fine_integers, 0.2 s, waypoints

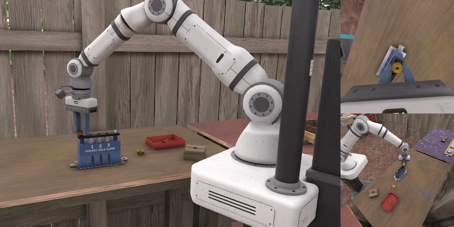R 665 170 131, 0 0 -100, 99 17 0, 28. Base. Camera -349 886 469, 63 -75 -21, -76 -65 3
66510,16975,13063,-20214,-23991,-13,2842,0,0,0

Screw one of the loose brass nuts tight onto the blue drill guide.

66544,17117,13034,-21642,-22710,-13,1593,2,0,0
